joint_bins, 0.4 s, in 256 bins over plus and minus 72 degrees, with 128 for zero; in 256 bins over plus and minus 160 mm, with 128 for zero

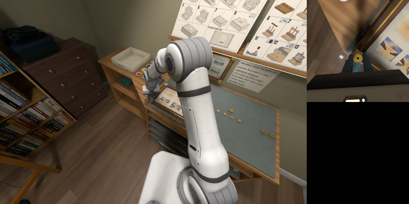R joints -39 37 100 -1 40 -165, 500 347 895, 4 2 -100, 42 -91 0, 24. Torso joints 501. Base. Camera -4 173 1526, 59 19 -78, 30 -95 0

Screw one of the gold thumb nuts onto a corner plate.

128 127 129 127 127 129 37 128 128 128 128
